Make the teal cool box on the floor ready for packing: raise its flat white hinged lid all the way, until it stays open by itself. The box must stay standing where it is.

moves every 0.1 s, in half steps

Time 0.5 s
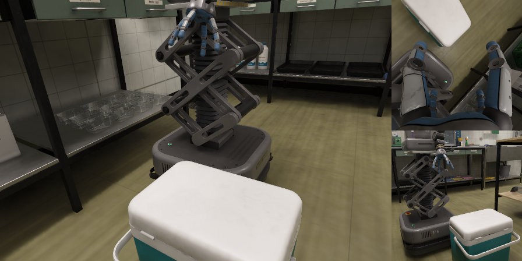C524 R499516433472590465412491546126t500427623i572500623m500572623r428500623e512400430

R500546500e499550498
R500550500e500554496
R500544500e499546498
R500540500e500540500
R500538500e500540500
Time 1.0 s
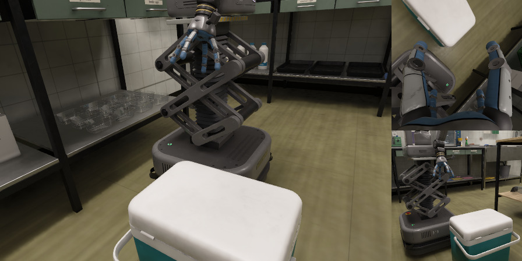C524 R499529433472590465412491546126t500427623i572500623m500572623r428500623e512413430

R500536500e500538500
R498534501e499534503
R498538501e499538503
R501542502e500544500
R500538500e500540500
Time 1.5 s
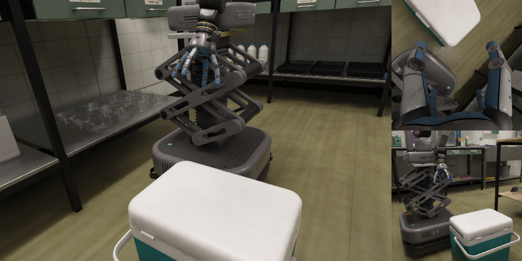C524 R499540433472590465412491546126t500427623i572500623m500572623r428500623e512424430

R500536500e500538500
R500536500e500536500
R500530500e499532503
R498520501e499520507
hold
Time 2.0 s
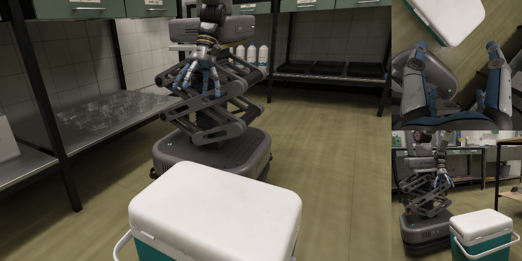C524 R499548433472590465412491547126t500427623i572500623m500572623r428500623e512432430

hold
R500498500
hold
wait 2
Ri504500498r496500498
Ri512500494r488500494
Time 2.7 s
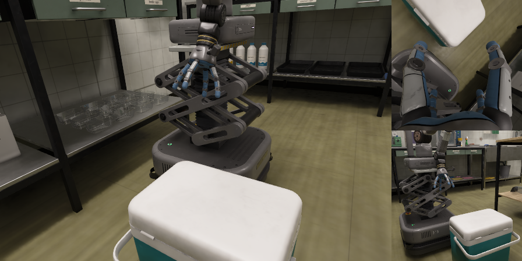C524 R499548433472590465412491547126t500427623i573500623m500572623r427500623e512433431

Ri512500494r488500494
Ri518500489r482500489
Ri515500489r485500489
Ri510500492r490500492
Ri504500496r496500496
Ri503500497r497500497
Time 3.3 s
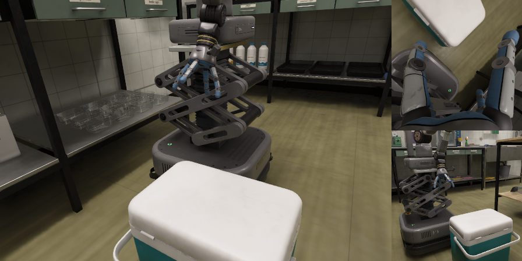C524 R499548433472590465412491547126t500427623i592500612m500572623r408500612e512433431

R502500499t500505500m500494500
R510510493503500505500t500512500m500488500
R522524485503502512500t500512500m500489500
R532542469500502513500t500509500
R536556456496502511500t500504501i503500497m500492501r497500497
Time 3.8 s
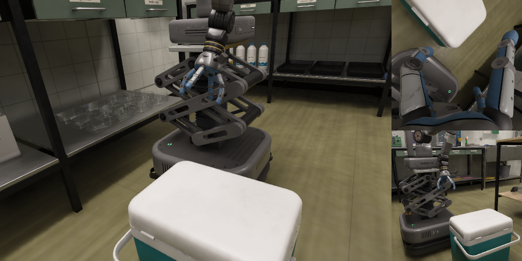C524 R503553429466588467413485547107t500440623i592500612m500561624r408500612e523438428

R538566450494502505500t500498500i504500496m500497500r496500496
R539570448491502504500t500499499
R541572451490502503500t500501499
R543574455488502499500t500506500i504500497m500491500r496500497
R542576459488502497500t500516501i501500499m500476499r499500499
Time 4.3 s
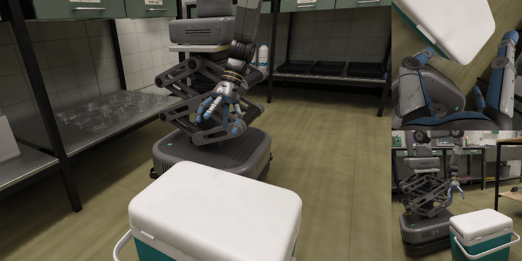C524 R514573415462584461415485551101t500442623i593500612m500556624r407500612e538458428

R544578463488502497500t500501500i503500497m500502499r497500497
R545580469487502495500t500496499m500509499
R545580474486502494500t500492499
R541574480488500493500
R538566486489500492500i501500499r499500499
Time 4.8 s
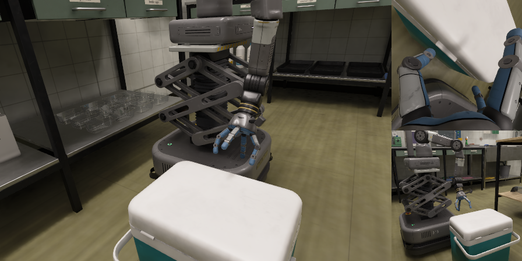C524 R526594407464580452416494554101t500443623i595500609m500557623r405500609e546481434

R530554492490500494500
R522540496493500495500
R513522498
hold
hold
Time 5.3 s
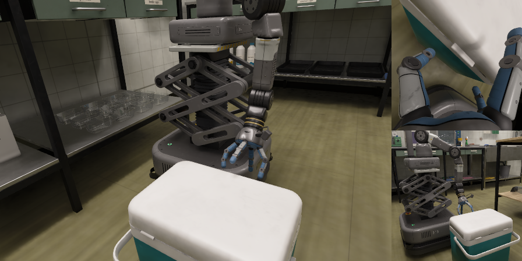C524 R531604406467579448416500554102t500442623i596500608m500557623r404500608e548491439

hold
hold
hold
R499496498
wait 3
R491506486498500501500t500513500m500488500
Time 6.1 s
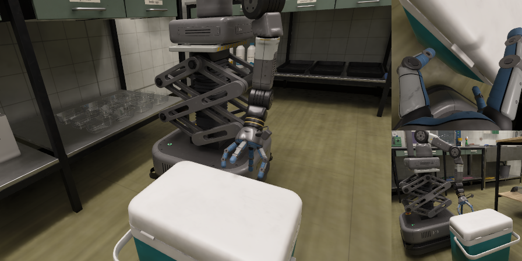C524 R531603406467579448416500554102t500442623i596500608m500557623r404500608e547490439

R484514472
R481518465498500501500t500511500m500488500
R482516467m500488500
R485512474497500499500t500502500m500488500
R489508483t500503500m500490500
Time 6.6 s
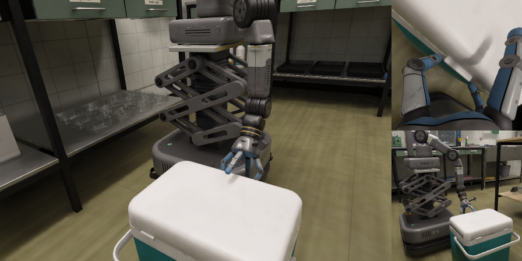C524 R526608398466578447416500554072t500456623i596500608m500540623r404500608e541496440

R496502491t500508500m500499500
R500498496500500500500t500502499i500500501m500495499r500500501
Rt500510498i498500502m500482496r502500502
Rt500518495i495500504m500468489r505500504
R500498500t500523493i493500506m500462484r507500506
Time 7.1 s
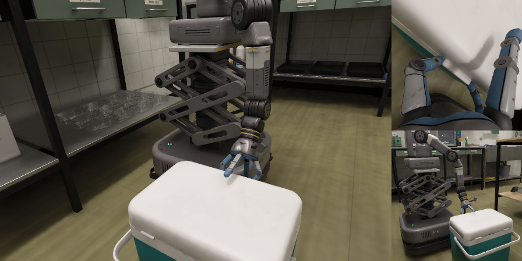C524 R526608396466578447416500554065t500460623i593500611m500538623r407500611e540497440

Ri494500505r506500505
Rt500525492i496500503m500461483r504500503
Ri496500502r504500502
R500492500i497500502r503500502
R500484500i497500502r503500502
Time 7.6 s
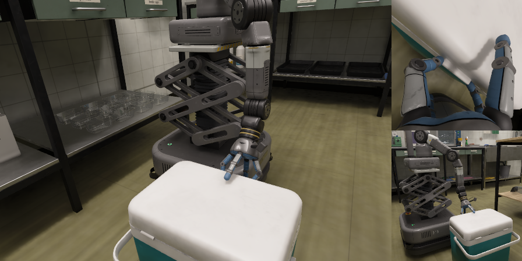C524 R525608397466578447416500554064t500460623i585500617m500537623r415500617e540497440

R501476497i495500503r505500503
R501470497i497500502r503500502
R501474497
R501482497i499500501r501500501
R501488497
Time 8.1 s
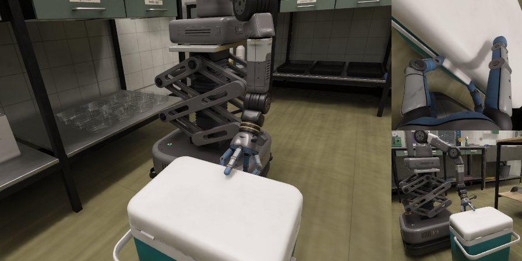C524 R525603396466578447416500554064t500461623i582500619m500538623r418500619e541491437

Ri500500499r500500499
Ri502500498r498500498
R502496499
R502492499
R500476496498500501500
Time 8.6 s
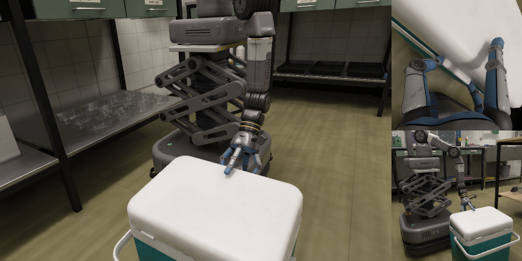C524 R525602396466578447416500554064t500461623i580500620m500537623r420500620e541491436

R496456493496500502500
R494436487493500504500
R491422482493500504500
R486410471492500506500
R480402463492500506500
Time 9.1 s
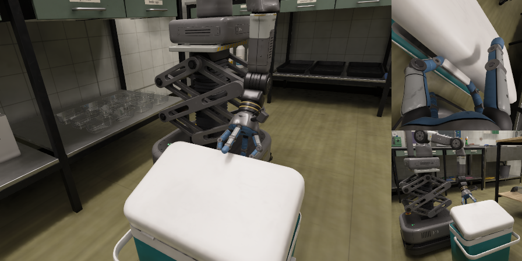C524 R522583392463573443416500554064t500461623i580500620m500538623r420500620e542476431

R474402455489500505500
R470408448489500505500
R467414442490500507500
R462420436490500507500
R460428431489500505500
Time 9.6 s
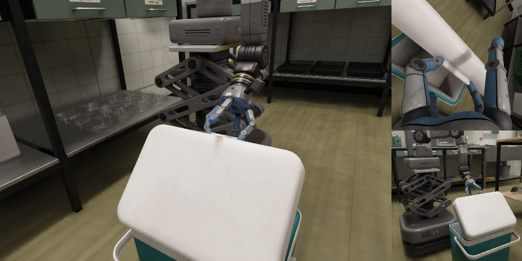C524 R513560378459566437416500554064t500461622i580500620m500538623r420500620e535457427

R457434425489500505500
R453442418491500504500
R450450415491498504500
R449462414491498504500
R448470412489498505500
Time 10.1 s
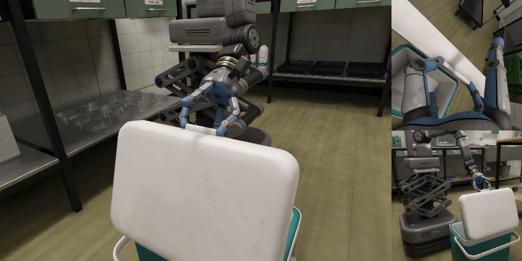C524 R500546357456559433416500555064t500461622i580500620m500538623r420500620e524451426

R447482410489498505500
R447490410491498504500
R452498419493498504500
R459504429493498504500
R467508442495500503500
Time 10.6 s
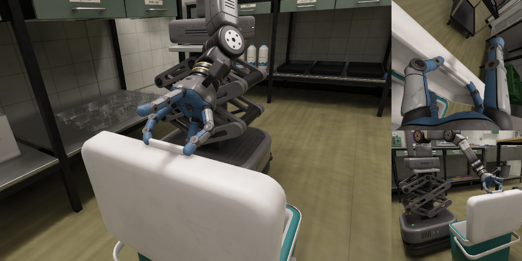C524 R486543336453552429416500555064t500461622i580500620m500538623r420500620e516464425

R476508456495498503500
R485508469496498502500
R492506479
R497504490
hold
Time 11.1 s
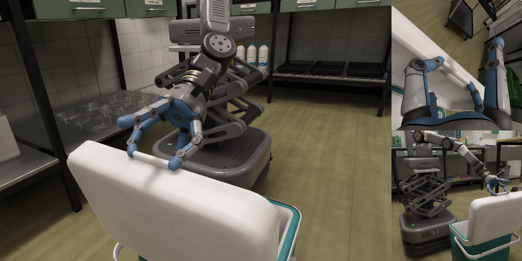C524 R482544330453550428416500555064t500461622i580500620m500538623r420500620e514477427

R504502500
hold
hold
Rt500518495i504500498m500469489r496500498
R504500500503498496500t500506499i501500499m500489498r499500499
R504500500505498496500t500499500i499500500m500501500r501500500
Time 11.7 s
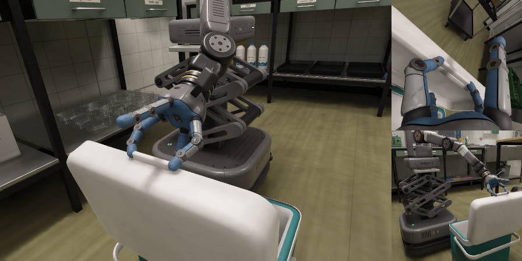C524 R482544329453551428416500554064t500461622i582500620m500539623r418500620e513477427

R505500502505500496500t500497500i499500501m500503500r501500501
R508498507506500495500t500495500m500504500
R512492516507500496500t500483500i508500495m500516499r492500495
R522484536507500496500t500484500i509500494m500520499r491500494
R533474553508500494500t500488500i512500491m500514499r488500491
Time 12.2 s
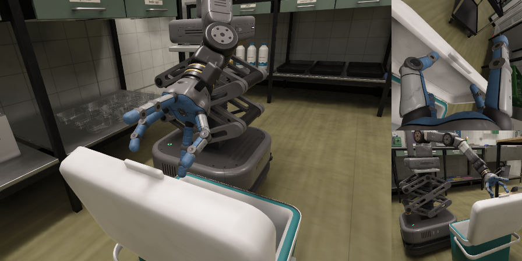C524 R485543333455557431416500554093t500447623i585500617m500553623r415500617e514468425

R540466569508500494500i509500493m500505500r491500493
R543464575509500496500
R540468569507500496500i504500496r496500496
R533474558507502496500i503500497m500499500r497500497
R523482538
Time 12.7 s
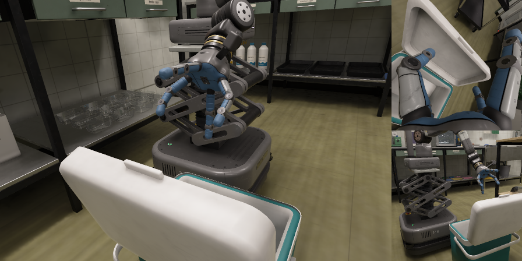C524 R496536350458563435416500554103t500443623i595500610m500558623r405500610e520444427

R512488521
R505494511502500499500
hold
hold
hold
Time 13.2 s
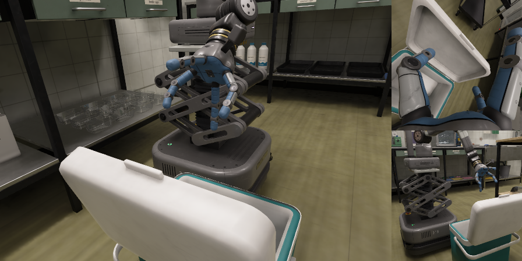C524 R498534353458564436416500554102t500442623i596500608m500558623r404500608e521441427

hold
hold
hold
hold
hold
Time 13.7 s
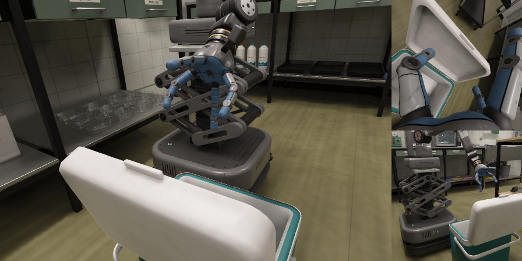C524 R498534353458564436416500554102t500442623i596500608m500558623r404500608e521441427

done
